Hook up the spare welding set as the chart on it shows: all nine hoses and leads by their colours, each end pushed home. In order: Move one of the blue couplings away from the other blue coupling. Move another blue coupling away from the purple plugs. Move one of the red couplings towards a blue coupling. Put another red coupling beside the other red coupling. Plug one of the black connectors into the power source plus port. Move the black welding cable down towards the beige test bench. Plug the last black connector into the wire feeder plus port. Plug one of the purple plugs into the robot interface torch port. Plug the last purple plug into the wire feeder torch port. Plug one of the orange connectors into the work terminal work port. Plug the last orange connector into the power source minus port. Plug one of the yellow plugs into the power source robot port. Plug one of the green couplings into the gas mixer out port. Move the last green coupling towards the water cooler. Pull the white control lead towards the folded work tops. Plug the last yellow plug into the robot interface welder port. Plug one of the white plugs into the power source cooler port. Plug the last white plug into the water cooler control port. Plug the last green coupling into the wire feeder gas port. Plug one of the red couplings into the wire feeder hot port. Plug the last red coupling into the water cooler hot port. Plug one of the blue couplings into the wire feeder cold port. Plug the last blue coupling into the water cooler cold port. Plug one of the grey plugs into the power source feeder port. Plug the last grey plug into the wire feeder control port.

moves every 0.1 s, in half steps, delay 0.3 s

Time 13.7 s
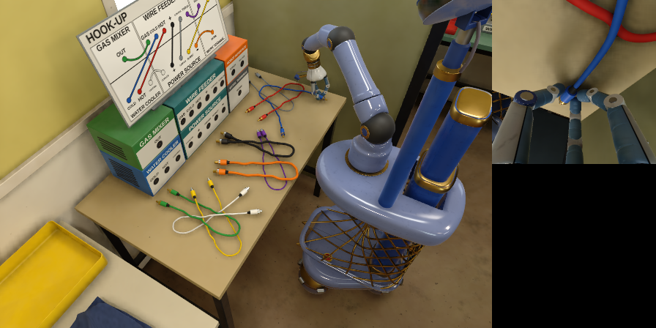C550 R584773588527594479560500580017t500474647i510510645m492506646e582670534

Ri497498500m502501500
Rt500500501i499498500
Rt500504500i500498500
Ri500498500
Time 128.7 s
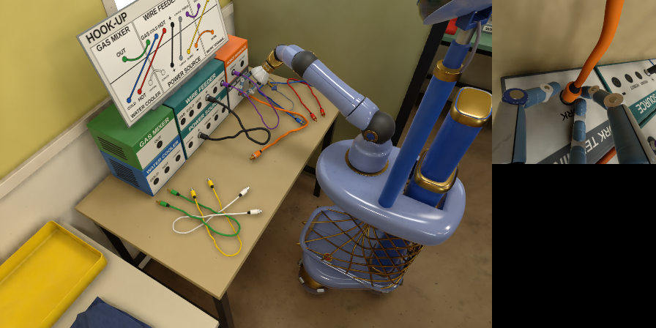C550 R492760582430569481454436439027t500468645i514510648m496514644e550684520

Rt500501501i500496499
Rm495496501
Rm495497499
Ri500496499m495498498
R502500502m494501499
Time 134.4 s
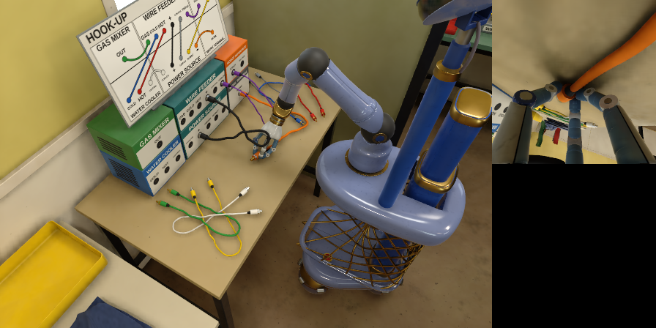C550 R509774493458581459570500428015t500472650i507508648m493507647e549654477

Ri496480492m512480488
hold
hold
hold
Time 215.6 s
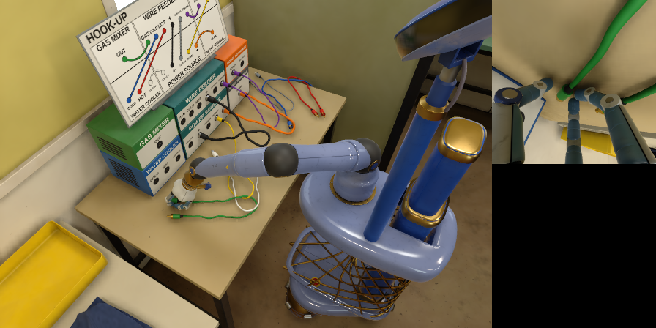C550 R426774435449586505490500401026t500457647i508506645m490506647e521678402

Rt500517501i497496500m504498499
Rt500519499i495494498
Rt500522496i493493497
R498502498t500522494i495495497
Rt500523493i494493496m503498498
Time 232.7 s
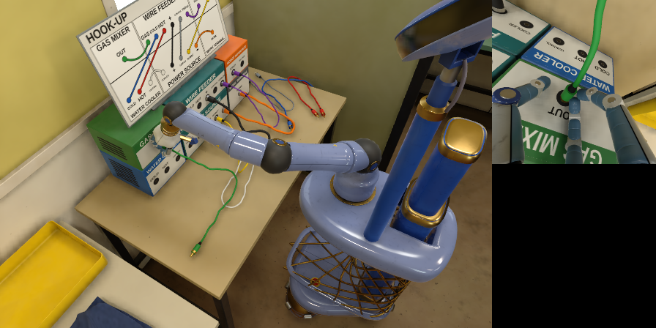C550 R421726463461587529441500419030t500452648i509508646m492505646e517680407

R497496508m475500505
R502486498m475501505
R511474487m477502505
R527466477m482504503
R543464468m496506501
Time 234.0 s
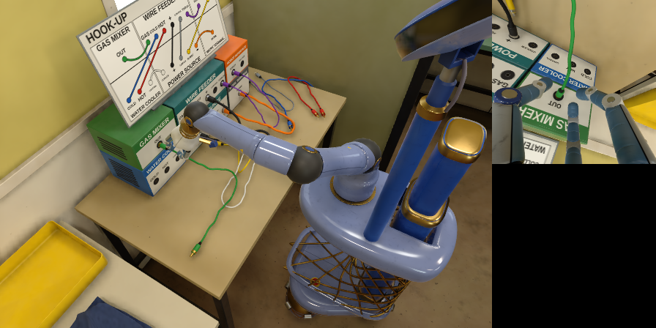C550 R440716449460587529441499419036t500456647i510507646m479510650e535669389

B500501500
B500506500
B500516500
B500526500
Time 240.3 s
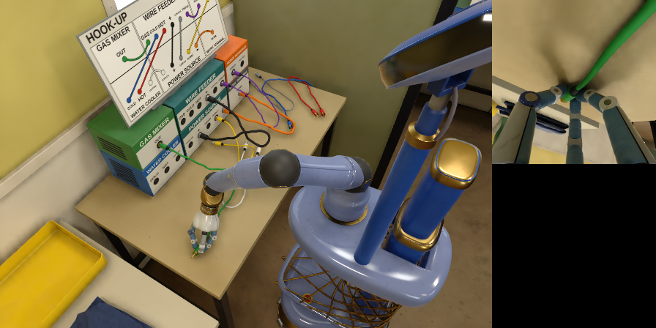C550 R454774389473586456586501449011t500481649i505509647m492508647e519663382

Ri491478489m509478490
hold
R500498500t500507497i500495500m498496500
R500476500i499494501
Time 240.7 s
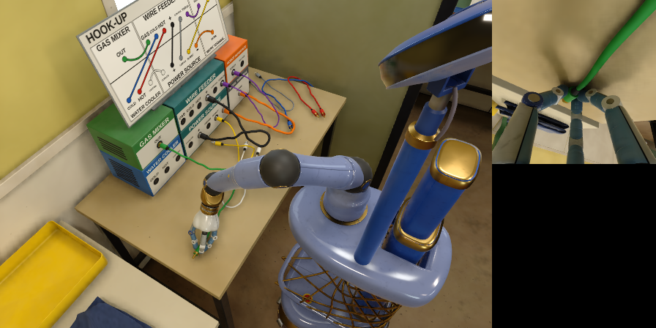C550 R455774388473586456586500449011t500482649i507510646m493509647e519663382

R500450500i498494500
R500438500i500495499m500496499
R500440500t500520490i486487488m515488489
R500464500t500532482i473479475m528480476
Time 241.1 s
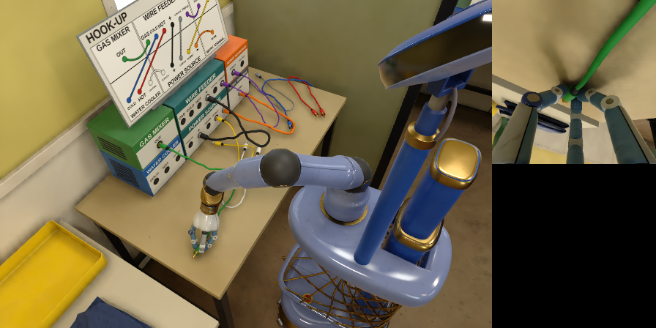C550 R455772388474586456586500449012t500480650i507509647m493508647e520662383

R500488500t500540473i465474462m536475463
Rt500539474i467474464m534475464
hold
Rt500538475
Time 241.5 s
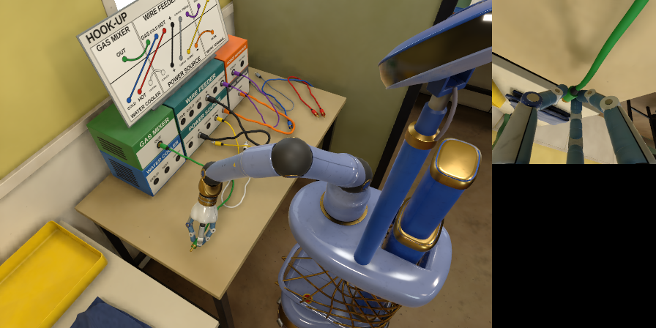C550 R455761389474586456586500449010t500481649i505509646m494508646e525655384

hold
hold
hold
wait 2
R472496503
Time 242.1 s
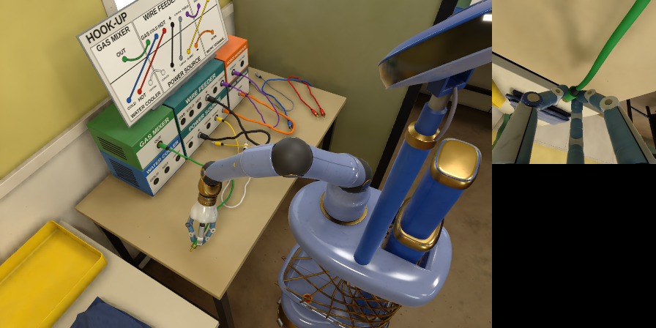C550 R455761388474586456586500449009t500482649i505509646m495508646e525655384

R437492506e468532499
R407492508500504500500e454548501
R388492513500514502500e447556511
R383496524498532502500e453554511
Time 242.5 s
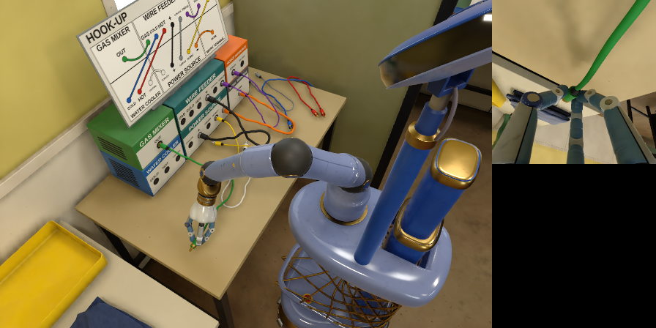C550 R454761388474586456586500449009t500482649i505509646m495508646e524656384

R390500535498550502500
R403504542498570504500
R415508547497584506500
R419510548499590506500
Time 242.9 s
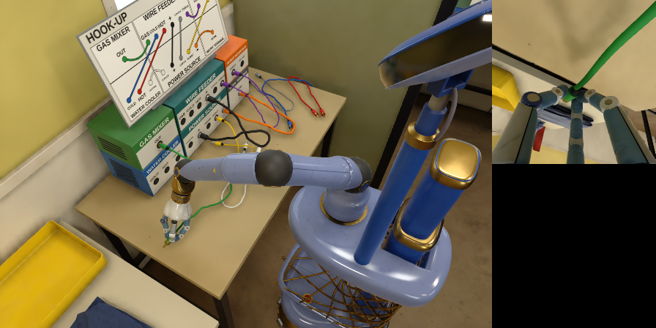C550 R430759392470586459580499440009t500482649i505509646m495508646e514668386

R421510548501590506500
R427510543501582506500
R438514536501570506500
R461526524502546504500
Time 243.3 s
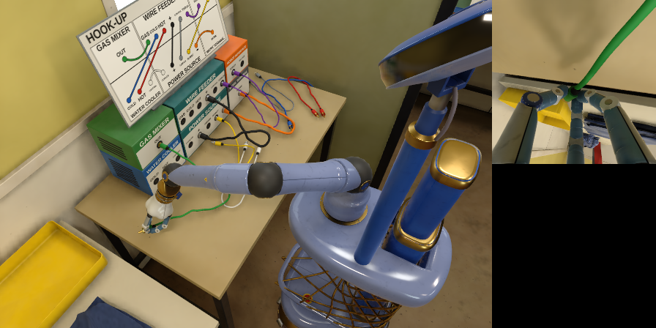C550 R409761403451585481534499406009t500482649i505509646m495508646e509677383

R483536510500520504500
R496540504500508504500
R498540500
R500526500
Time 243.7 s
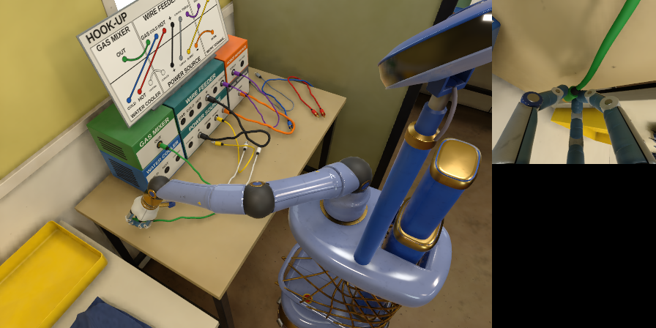C550 R397765411446584508486500401009t500482649i505509646m495509646e505692379

hold
hold
hold
Rt500521488i481484484m519483484
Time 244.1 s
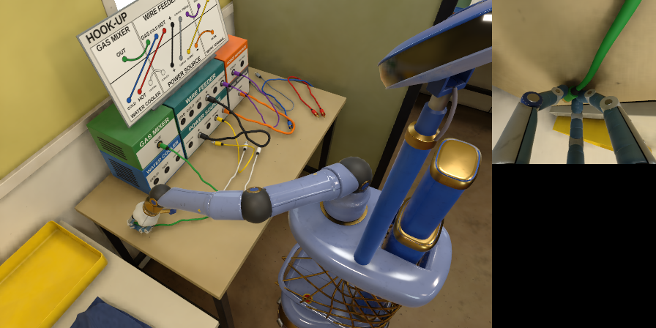C550 R396773411446583509483500402009t500482649i505509646m495509646e504697379

Rt500487498i503502500m495497500
Rt500490496i504502500m495497501
R500500500t500490496i502502500m495499501
Rt500485497i500501500
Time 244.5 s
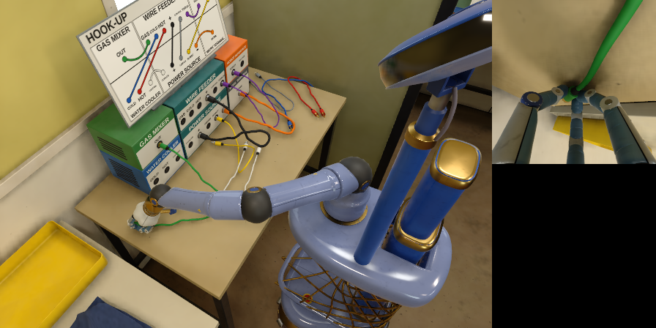C550 R396773412445583509483500402009t500482649i505509646m495508646e504697379

Rt500480500i500498500
Rt500486502i501497500
Rt500495503i502497501
hold
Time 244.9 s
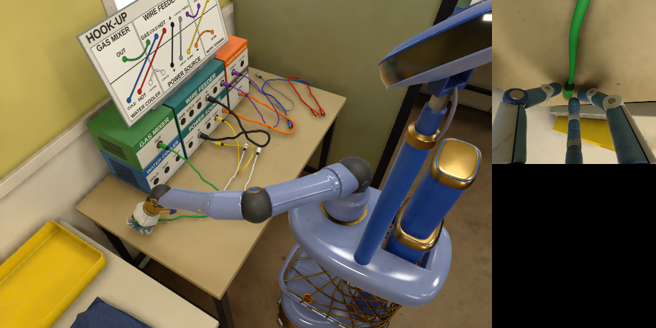C550 R396773412445583509483500402021t500468644i508510646m490506647e504697379

Rt500502501
hold
Ri500499500
R500494500
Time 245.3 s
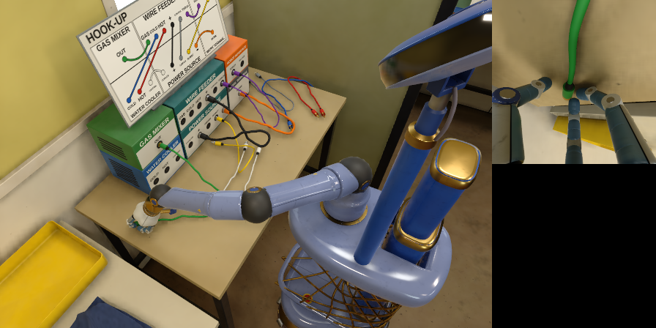C550 R396773412445583509483500402029t500455647i509507647m490506647e504697379

R500474500
R504452500500498498500
R526446505501496494500
R549448513499492488500
R578452520500486480500
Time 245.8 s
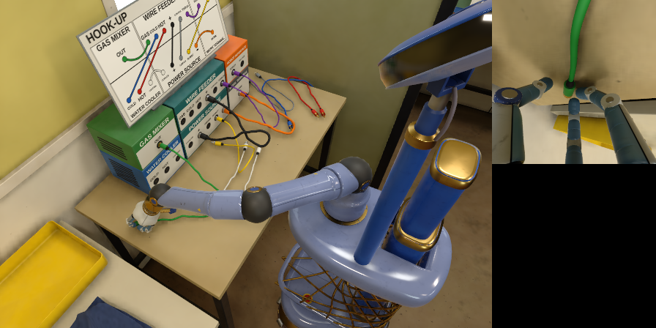C550 R396772412445583509483500402028t500456647i510506647m490506647e504696379

R604456527501482474500e533432493
R614456528501482470500
R614458528501482470500
R614458530503482468500
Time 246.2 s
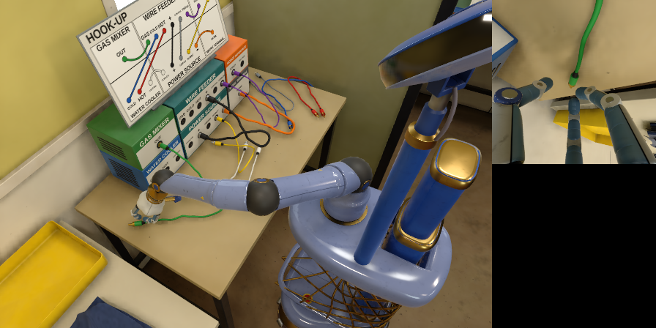C550 R406759414452587506489501401028t500456647i510506647m490506647e509684378

R616458530505482468500
R616458528505480468500
R616460528505480468500
R614472528507482471500
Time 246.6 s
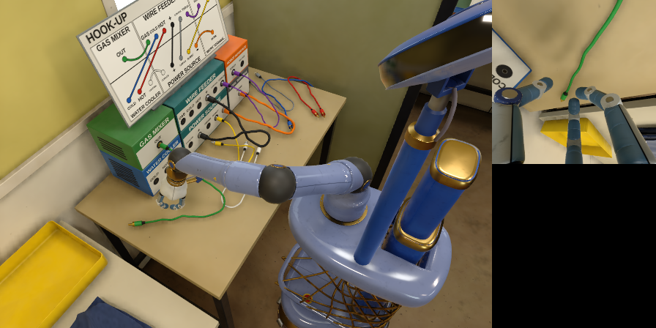C550 R428751419467594502501502400028t500456647i510506647m490506647e517669377

R612488526507484475500
R602516525506490481500
R586542523505494486500
R575564518
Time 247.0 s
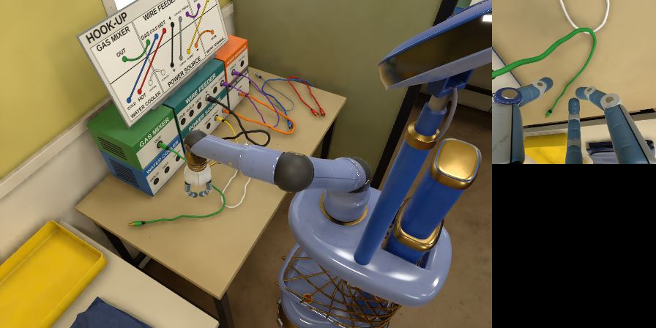C550 R454743425487599502516504401028t500456647i510506647m490506647e527659377

R565572515
R555566514
R545554511500500498500
R525530507
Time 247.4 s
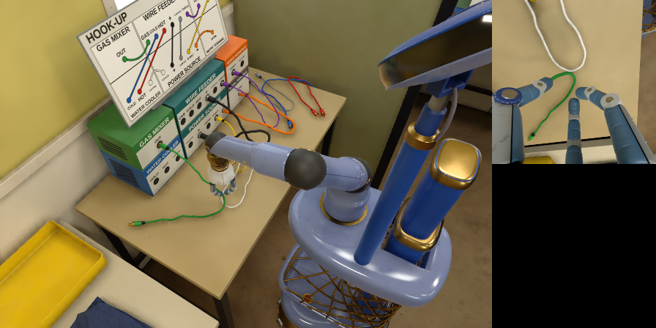C550 R477751430498600505524505403028t500456647i510506647m490506647e532655376

hold
R500500500
hold
R500502498500498500500
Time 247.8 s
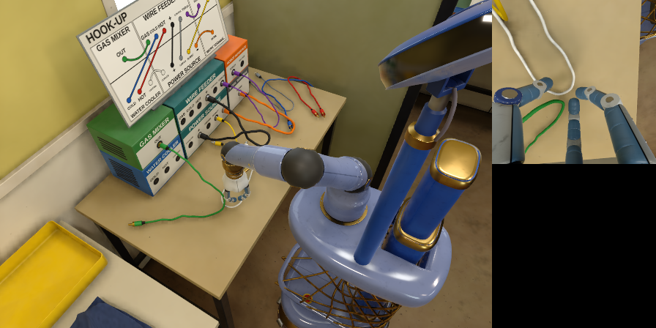C550 R486762432499600505524505403028t500456647i510506647m490506647e531655376

R497516492500488500500
R494532483500478500500
R492540483500478500500
R495540487500482500500e482518498
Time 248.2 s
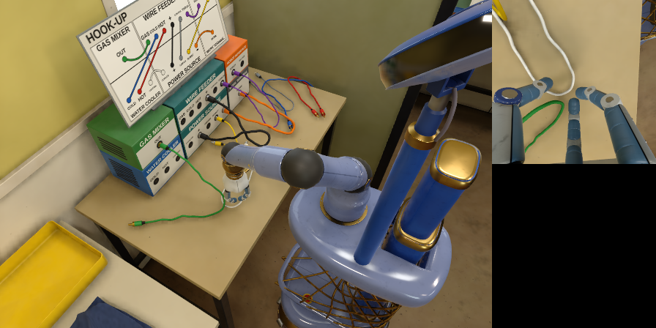C550 R486763432499600505525505403028t500456647i510506647m490506647e531656376

R497538494500490500500
R500534498
R500520500
hold
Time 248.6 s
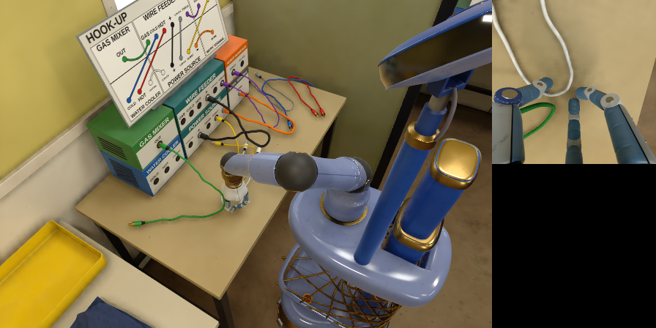C550 R484772429499600505540505408028t500456647i510506647m490506647e528658376

Ri502501501
Ri503502501
Ri505502501
R502502500i505503502
R502500500i506503503
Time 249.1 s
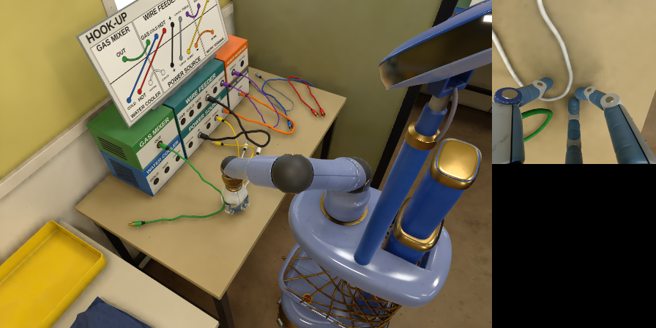C550 R484774429498600505540505408027t500456647i509505646m490505646e525660377

Ri505503503
hold
Ri499500500
Ri498499500
Rt500511500i492496499m506497499
Rt500514503i489494498m510495497
Rt500517501i489494497m511494496
Rt500519499i489494496m508496497
Rt500522495i494498496m504500498
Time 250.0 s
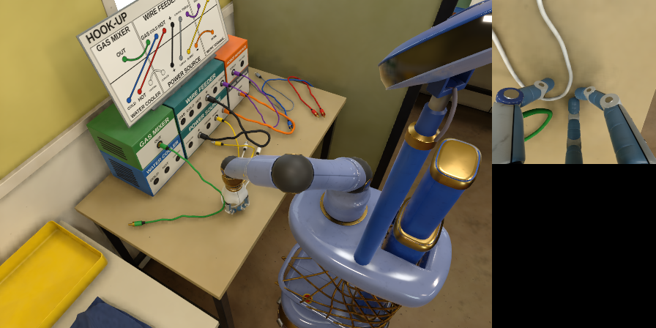C550 R484774429498600505540505408025t500458647i509505646m491505646e525660376

Rt500522494i498501498m502501499
Rt500521493i500503499m502502499
R500500500t500517494
Rt500511496i500500499
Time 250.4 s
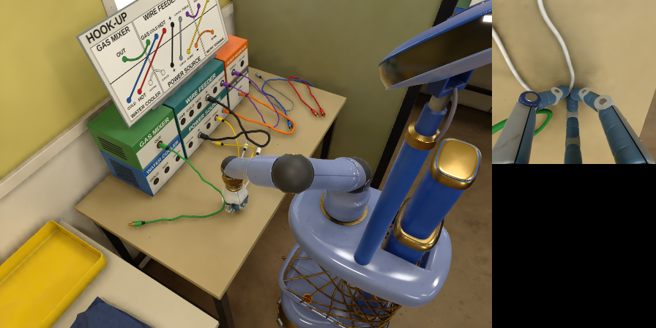C550 R484774429498600505540505408001t500485646i505500646m493501646e526660376

Rt500506497
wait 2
R502502476
R505502454
R504502442
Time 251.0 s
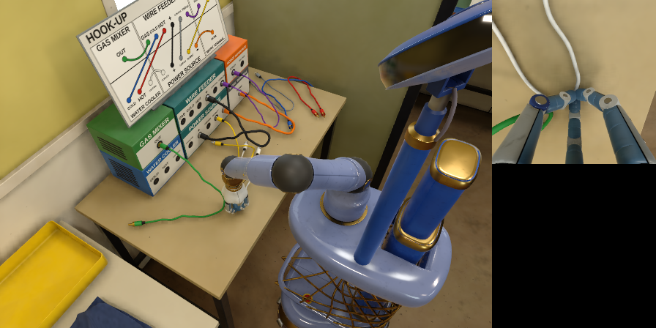C550 R484774429498600505540505408000t500496644i507506647m493505647e525660377

R502502440
R500502438
R498502438
R496502437
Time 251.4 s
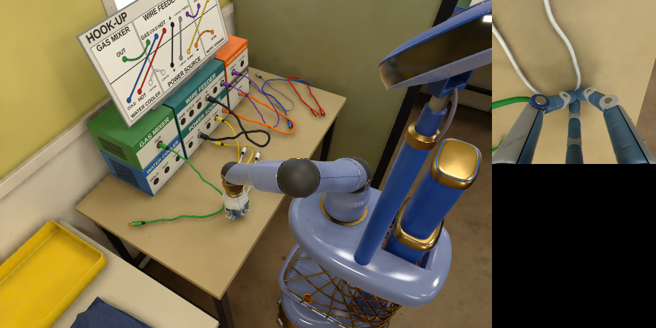C550 R485774421498600505540506408000t500496644i507506647m493505647e529660372

R492502437
R488502438m503497498
R484502440m504495497
R482502440m505494496
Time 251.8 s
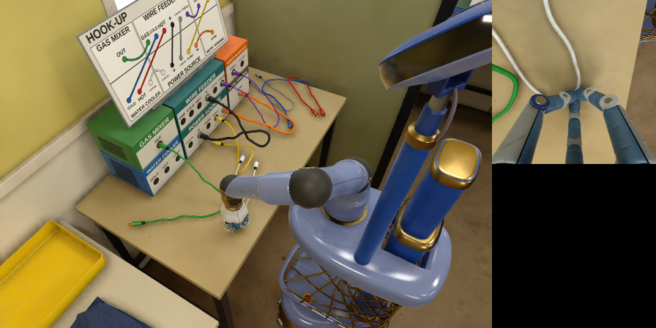C550 R484774410498600505540506408000t500496644i507506647m493505647e535661366

R478502441m503496497
R476502441i496496498m502498499
R476502441i495494497
R476502441i493492495
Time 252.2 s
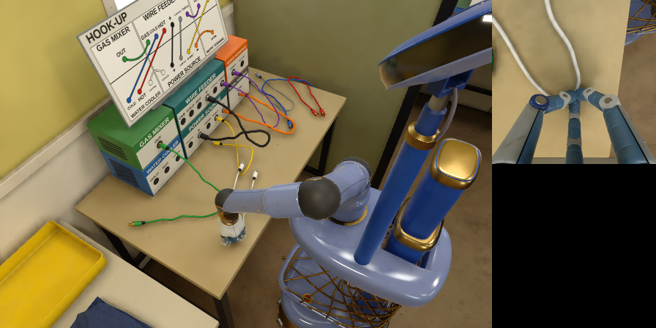C550 R481774396498600505540506408000t500496644i507505646m493505646e539663360

R476502441i492491494m501498499
R476502443i493492495e504524478
R474502443i497497498
R474502441i498498499
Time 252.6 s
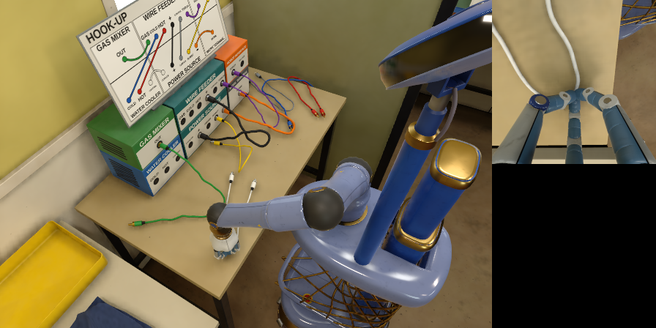C550 R477774385499600505540506408000t500496644i507505646m493505646e541667356

R476502443i498499499
R478502445m503498499
R481502452m502498499
R487502469m503497498
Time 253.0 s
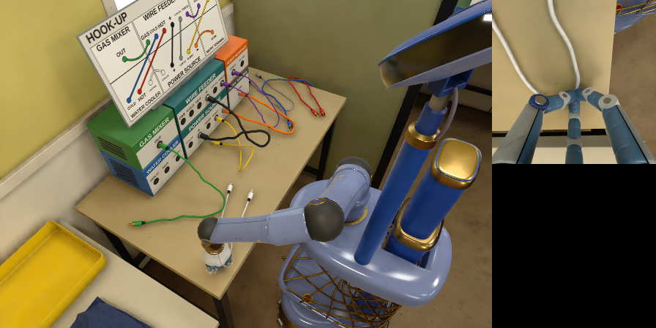C550 R471774373499600506540506408000t500495644i507504646m493505646e541673352

Rm504496497
Rm505495497
Rm503497498
Rt500489502i503501500m497501500
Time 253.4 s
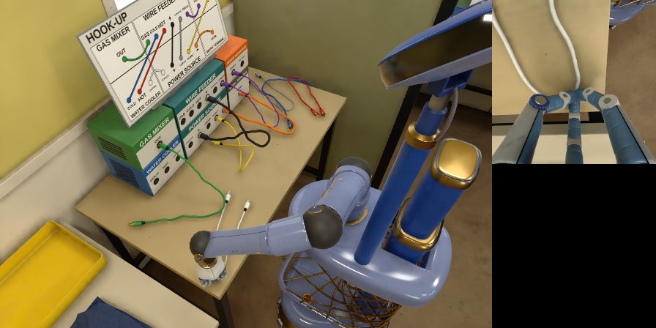C550 R467774362499600506540506408000t500496644i507505646m493505646e540676350

Rt500486500
Rt500485501
Rt500481502i504502501m497502501
Rt500478503i505503502m495503502
Rt500477503i506504503m494503503
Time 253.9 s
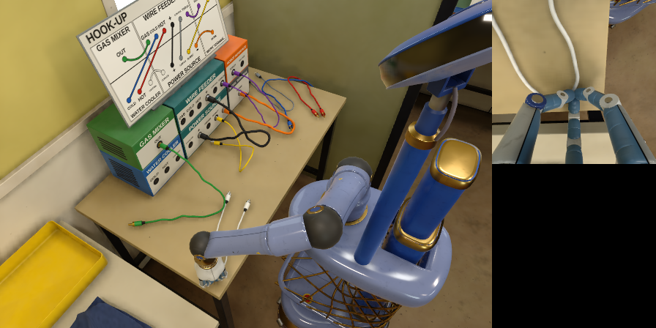C550 R467774362498600505540505408003t500490644i508505646m492505646e541676350

Rt500481502i506504503m494503503
Rt500488501i504503502
Ri503502502m496502502
hold
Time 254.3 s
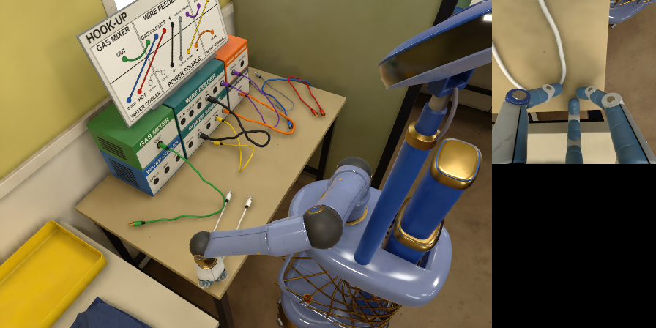C550 R466774361498600505540505408021t500469646i511506647m489506647e541676350

hold
hold
R500480500
R500456504
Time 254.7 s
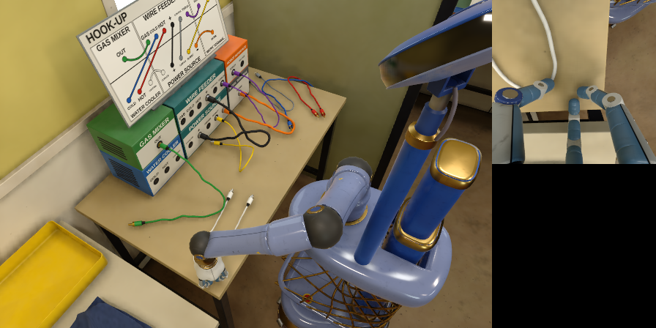C550 R466774362498600505540505408029t500458646i512507647m489507647e541676350

R502446520500504500500i497498498m504498498
R506452541500508500500
R510468575500516500500m504498498
R517480604500524500500
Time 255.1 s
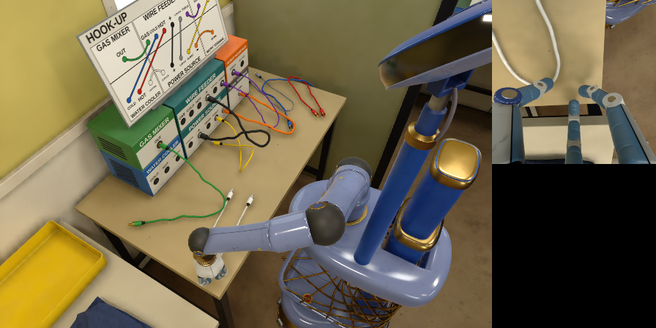C550 R466768362498600505540505408034t500457647i514509649m485508649e542674351

R518484620500528500500
R519486623502528498500
R519488623502526498500
R517488622502526500500
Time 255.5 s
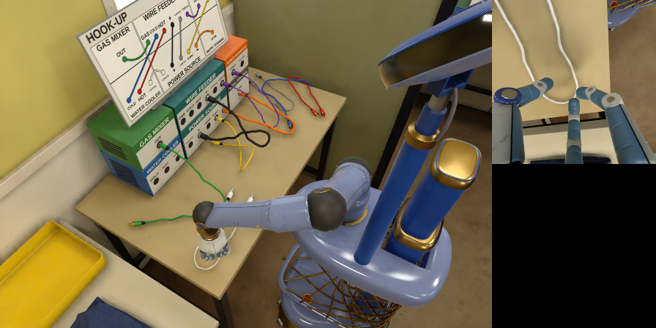C550 R469762380498600504526504404028t500457647i511506647m490506647e542666355

R517486622502528500500e466492535
R519486623502528498500e462496538
R519488623502526498500e459496544
R519486623502526500500e457498550
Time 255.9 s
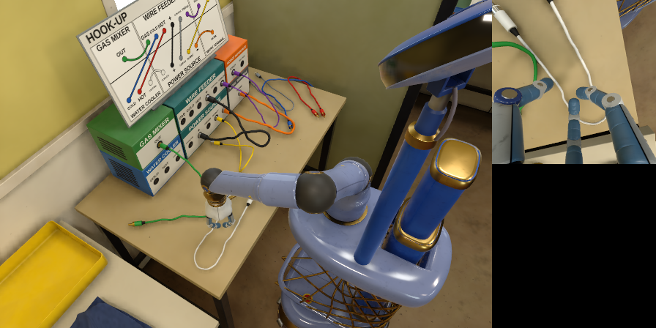C550 R474759407499600505506505400028t500457647i510506647m490506647e537661364

R517486622500528500500
R518488620500528500500
R518488620502526500500
R518490616502524500500
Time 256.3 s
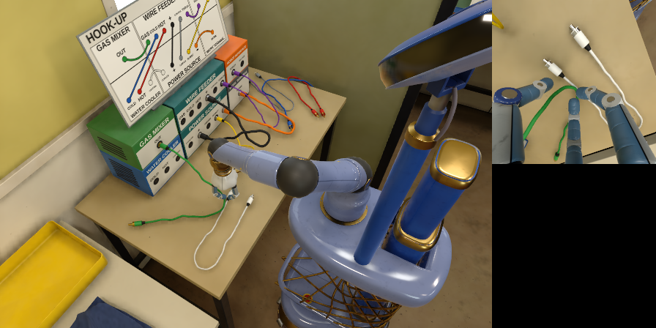C550 R478756434501600505485505401028t500457647i510506647m490506647e528660374

R514502598502518500500
R508516579502512500500
R504524563
R503526551
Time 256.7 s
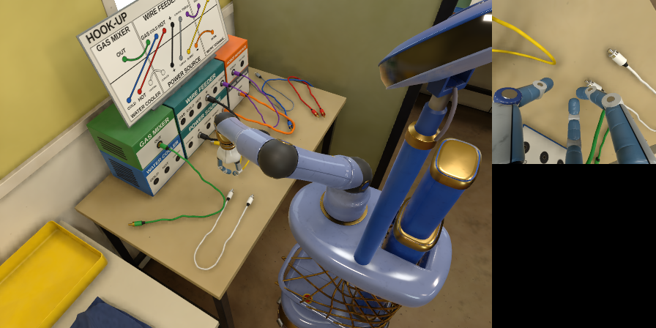C550 R482754460502600504467505406028t500457647i510506647m490506647e518661388

R501516528
hold
R500500500
hold
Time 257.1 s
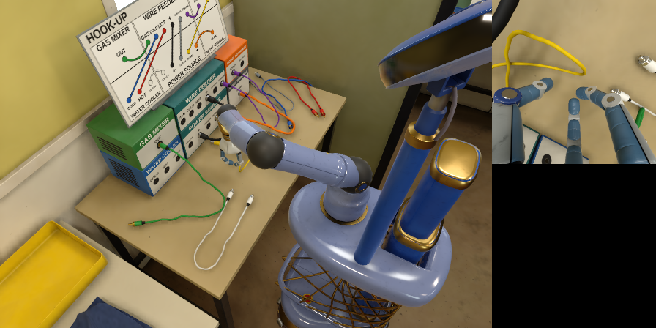C550 R483759473502600504464505407028t500457647i510506647m490506647e511665399

hold
hold
R513518487
R525536476
R525544476
